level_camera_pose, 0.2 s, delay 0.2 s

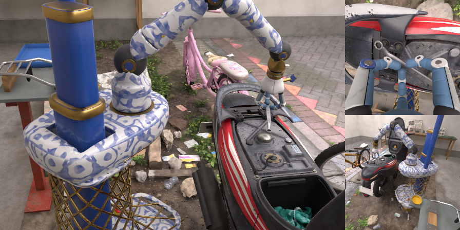R 392 621 1196, 2 98 19, -15 19 -97, 11, tips 0 -12 130, 15 8 132, -10 5 133. Base. Camera 705, 1 49 87, 100 -3 0
R598655549502598519485519403011t500500500i500500500m500500500 B500500500

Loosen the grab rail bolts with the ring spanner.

R598655549503598519483519403000t500500501i496498497m505498497
